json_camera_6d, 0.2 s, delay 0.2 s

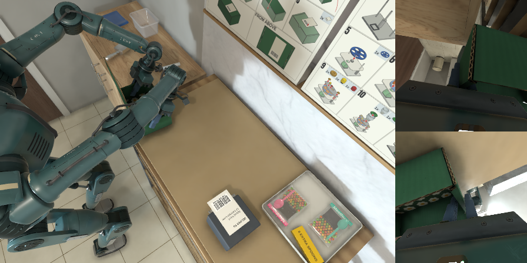R -177 -33 896, -48 77 42, 48 63 -60, 18. L -282 -172 1013, -55 68 49, 49 74 -46, 9. Base. Camera 815, 2 -53 -85
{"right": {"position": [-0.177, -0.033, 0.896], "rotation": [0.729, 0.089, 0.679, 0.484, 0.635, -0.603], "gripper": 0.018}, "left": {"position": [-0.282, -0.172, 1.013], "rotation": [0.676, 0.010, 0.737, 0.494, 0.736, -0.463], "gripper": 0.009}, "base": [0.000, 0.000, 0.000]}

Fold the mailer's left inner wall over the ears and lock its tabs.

{"right": {"position": [-0.176, -0.033, 0.894], "rotation": [0.680, 0.013, 0.733, 0.494, 0.731, -0.470], "gripper": 0.006}, "left": {"position": [-0.283, -0.175, 1.014], "rotation": [0.669, 0.002, 0.743, 0.494, 0.745, -0.448], "gripper": 0.000}, "base": [0.000, 0.000, 0.000]}
